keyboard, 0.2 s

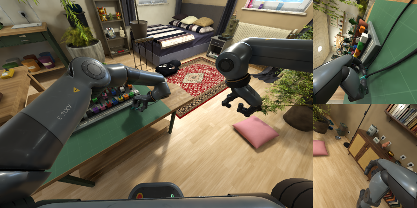R 328 335 270, 1 100 0, 84 -1 -55, 28, tips 17 16 107, 27 77 109, 6 44 74, -13 41 66. L -123 513 421, -41 84 -36, 81 15 -57, 0, tips 15 -36 106, 25 -56 109, 6 -45 63, -13 -42 57. Base. Head -1 47. Camera 528, 0 74 68, 100 0 0

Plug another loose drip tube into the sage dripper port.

L> a4 r16 w9 i3 q3 l3 thumb 0 4 3 index 0 -3 2 ring 0 -1 -1
